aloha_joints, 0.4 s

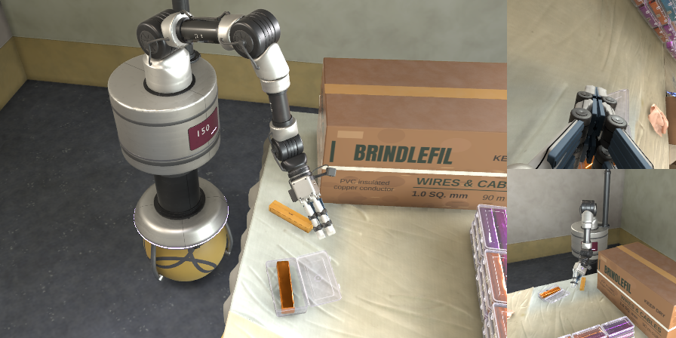R joints 3 66 101 28 -40 119, 660 -106 100, 71 -33 -62, 20 -75 63, 0. Torso joints 32. Camera 1071 -1025 1247, -42 60 -68, 82 57 -1
[0.046, 1.146, 1.766, 0.486, -0.698, 2.073, 0.00, 0.032]

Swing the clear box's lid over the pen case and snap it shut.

[0.093, 1.292, 1.754, 0.151, -0.910, 2.107, 0.00, 0.032]
